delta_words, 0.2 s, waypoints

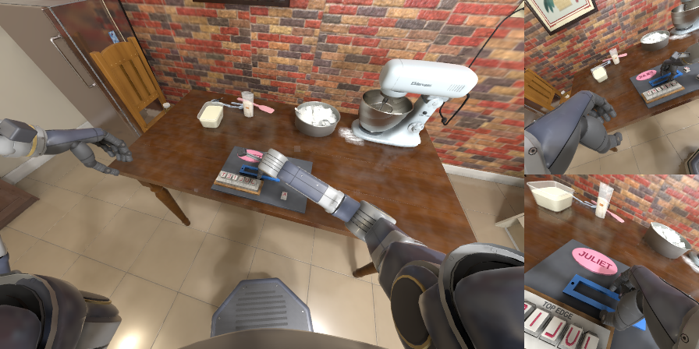R -4 574 463, -26 96 8, 28 0 96, 25, tips 15 18 124, 15 73 125, 6 44 72, -10 40 64, -21 40 57. L -367 340 298, 26 97 -2, -20 3 -98, 30, tips 15 -24 124, 21 -69 125, 4 -69 125, -12 -70 122, -28 -72 109. Base. Camera 601, 0 79 61, 100 0 0

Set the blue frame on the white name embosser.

R up 15 close 14t500506499i500494499m500500495r500500497l500501497 L right 0 tipaway 0 open 1t500500500i500500499m500501500r500499500l500500500 B500500500
